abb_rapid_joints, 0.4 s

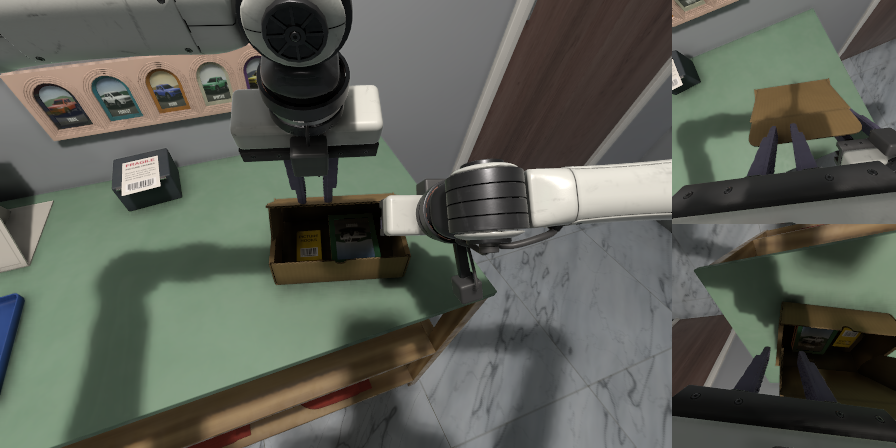R joints 88 42 -98 129 -134 81 92, 477 -131 881, 59 3 -81, -1 100 4, 50. L joints 105 17 -87 107 85 -93 92, 447 15 992, 34 1 -94, 4 -100 0, 24. Torso joints 317. Base. Head -2 50. Camera 147 -3 1281, 64 -2 -77, -4 -100 0
T_ROB_R: MoveAbsJ [87.6,42.5,-98.4,129.2,-133.9,81.0,92.4], vmax, fine, tool0;
T_ROB_R: g_MoveTo 50.3;
T_ROB_L: MoveAbsJ [104.5,16.9,-87.5,106.8,85.3,-93.1,91.7], vmax, fine, tool0;
T_ROB_L: g_MoveTo 23.7;
Set_torso [317.0];
Set_base [0.0,0.0,0.0];
Set_head [-2.1,50.1];

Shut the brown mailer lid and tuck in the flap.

T_ROB_R: MoveAbsJ [92.8,49.2,-94.1,133.6,-122.4,83.5,85.2], vmax, fine, tool0;
T_ROB_L: MoveAbsJ [104.5,16.8,-87.5,106.7,85.3,-93.1,91.7], vmax, fine, tool0;
